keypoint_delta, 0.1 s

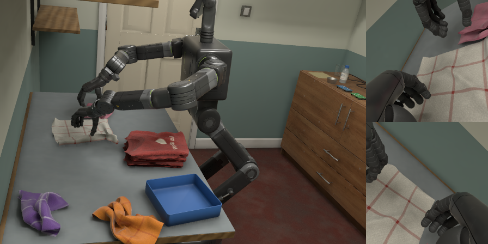R -339 696 1656, -3 100 -1, -93 -3 -36, 36, tips 15 22 125, 21 72 125, 4 72 125, -12 73 122, -28 74 109. L -317 733 1490, -15 98 11, 79 19 -59, 60, tips 15 -9 124, 21 -84 125, 4 -84 125, -12 -85 121, -27 -87 109. Base. Camera 784, 5 40 92, 99 -13 0

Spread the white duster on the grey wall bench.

R500500500t500500500i500500500m500500500r499500500l499500501 L496506507502500497495498502t500500500i500500500m500500500r500500500l500501500 B500500500
